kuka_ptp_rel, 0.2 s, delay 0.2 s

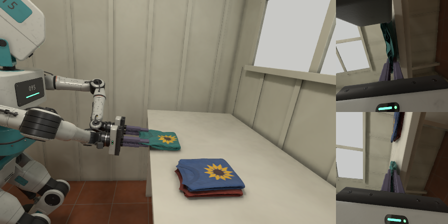R joints 88 20 -122 99 -9 -80 31, 660 -82 31, 100 1 -7, -7 0 -100, 8. L joints 88 14 -122 96 -5 -82 31, 660 53 30, 100 0 -8, -8 0 -100, 9. Torso joints 205. Base. Camera 631 -871 434, 14 95 -29, 99 -12 9

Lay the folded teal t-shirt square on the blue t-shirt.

R: PTP_REL {A1 2.56, A2 1.44, A3 2.76, A4 1.25, A5 5.60, A6 2.52, A7 -4.12}
R: GRIP(5.9)
L: PTP_REL {A1 3.15, A2 1.03, A3 1.89, A4 1.07, A5 5.56, A6 2.64, A7 -2.94}
L: GRIP(7.8)
SET_torso({t1 -2.1})
